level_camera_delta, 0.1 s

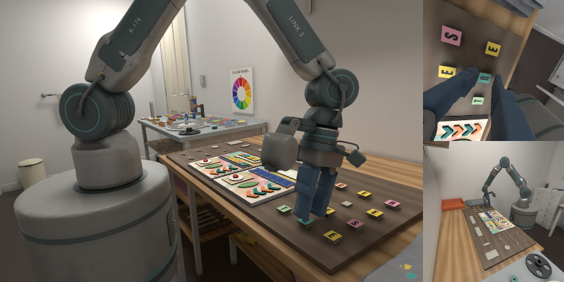R 169 267 444, -24 96 -13, -84 -28 -46, 31. Camera 319, -2 23 97, 100 7 0

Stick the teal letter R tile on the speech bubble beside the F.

R499505500499501501500
